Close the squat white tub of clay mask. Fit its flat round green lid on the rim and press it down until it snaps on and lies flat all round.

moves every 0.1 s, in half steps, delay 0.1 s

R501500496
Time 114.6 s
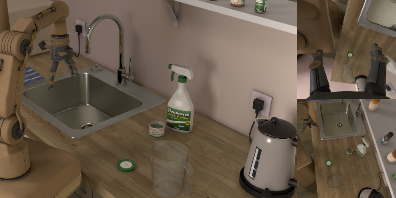C527 R433649580500600500548500588106t500437622i510562623m490562623e412603531

R512504492500502497500t500506500i500494500m500494500
R528512484499506492500t500512500i500489500m500489500
R550520474499512486500i500489500m500489500
R569528466495516481500t500510499i500490499m500490499
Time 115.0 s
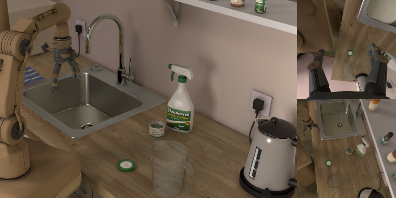C527 R438651578504600499550498586096t500444623i510555624m490555624e412602530

R579534464493518476500t500502501i500499500m500499500
R583538462492518475500t500513502i500490502m500490502
R584540461489516475500t500498500i500498500m500498500
R583546462489514475500t500500499
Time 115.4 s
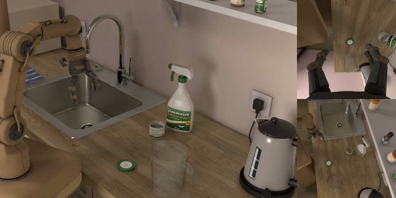C527 R455659570520598493561494579079t500453624i510547624m490547624e414602529

R579554464488510474500t500498499i500503499m500503499
R576560464486508476500t500513500i500492500m500492500
R571568468485504477500t500501499i500500499m500500499
R563574471484502479500t500508500i500493500m500493500
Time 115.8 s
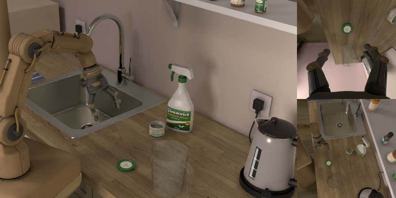C527 R474673562537591480565490575070t500458623i510543624m490543624e421606534

R554582475484498479500t500494499i500504499m500504499
R545590477484494479500
R534590484484492479500
R523584488484490482500
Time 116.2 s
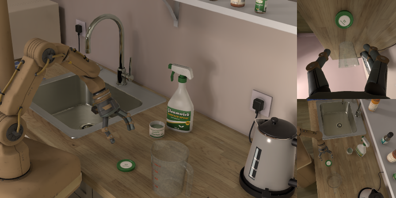C527 R484690558549582471562491578077t500454623i510545623m490545623e427611540

R515572491489492488500i500501500m500501500
R509558495494494492500
R505538497497496495500
R503518497
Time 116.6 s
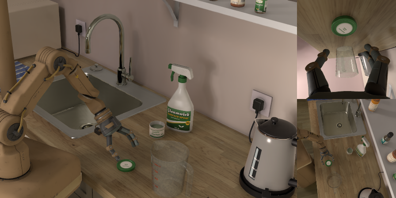C527 R487704557557575467558492581079t500453622i510547623m490547623e432620548

R501506496
hold
hold
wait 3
R501500496
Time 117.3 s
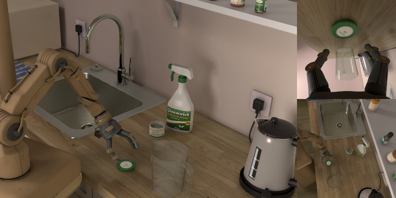C527 R487706557558575467557492582080t500453622i510547623m490547623e433622549

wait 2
R501502496
R500518497
R500536500
R500542500
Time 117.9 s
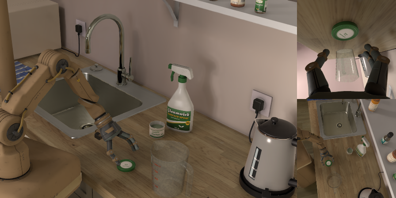C527 R487708556558575467557492581080t500453622i510547623m490547623e434623549

R501538498
R500528497
R500520497
R500510497
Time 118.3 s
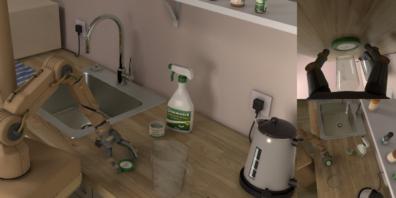C527 R487716557558574467557492581080t500452622i510547623m490547623e436629552

hold
hold
Rt500503500i500496500m500496500
Rt500505500i500494500m500494500
hold
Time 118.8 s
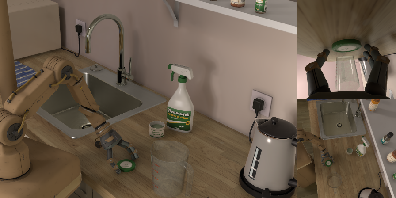C527 R487716557558575466557493582078t500453622i510545623m490545623e436629553

Rt500505500i500494500m500494500
Ri500494500m500494500
Rm500494500
Rt500505500i500494500m500495500
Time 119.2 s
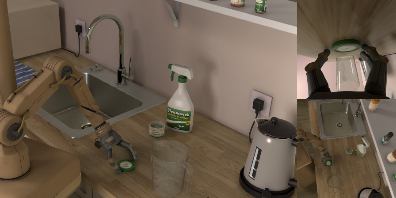C527 R487716557558575466557492582070t500455622i510540623m490538623e436629553

Rt500506500i500494500m500495500
Rm500495500
Rt500506500i500494500m500495500
Rt500506500m500495500
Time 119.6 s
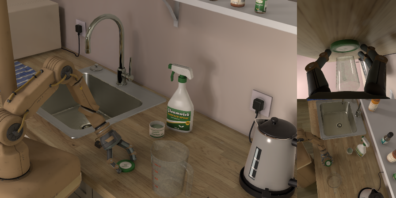C527 R487716557558575467557492581063t500457622i510537623m490533623e436629553

Rt500506501m500495501
Rt500501501i500499501m500495501
Rm500495500
Rm500495499
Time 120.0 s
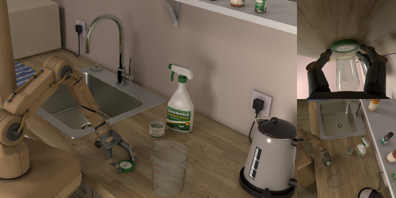C527 R487716557558575467557492581059t500459622i510537623m490528624e436629553

Rm500494499
Rm500495500
Rm500496500
Rm500496500
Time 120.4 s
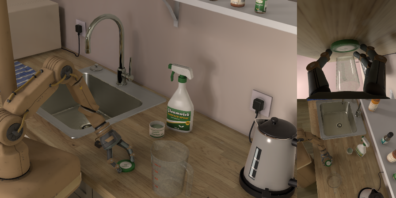C527 R487716557558575467557492581056t500459622i510537623m490521623e436629552

Rm500495500
hold
Rm500496500
Rm500496500
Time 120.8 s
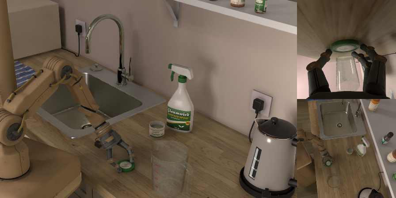C527 R487716557558575467557492581054t500459622i510537623m490517623e436629552

Rm500496500
Rm500496500
Rm500496500
Rm500496500
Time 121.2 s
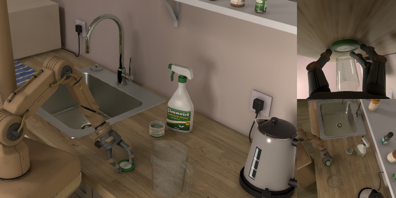C527 R487716557558575467557492581052t500459622i510537623m490513623e436629552

Rm500496500
Rm500495500
Rm500495500
Rm500495500
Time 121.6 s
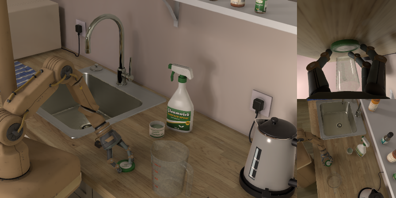C527 R487716557558575467557492581049t500459622i510537623m490509623e436629552

Rm500495500
Rt500507500i500496500m500497499
Rt500518498i500488499m500492495
Rt500528495i500480497m500486491
